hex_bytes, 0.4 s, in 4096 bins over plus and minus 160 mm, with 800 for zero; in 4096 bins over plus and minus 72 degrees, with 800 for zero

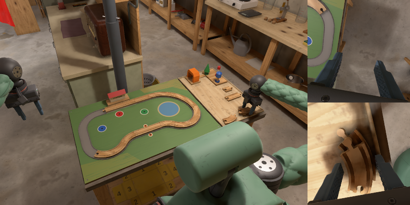R 567 932 928, 0 100 0, 36 0 -93, 54. L -500 600 588, 0 100 0, -91 0 -42, 54. Base. Camera 965, -1 68 73, 100 2 0

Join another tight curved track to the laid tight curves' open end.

8028027F1800800800C56800800800800800800813800800800
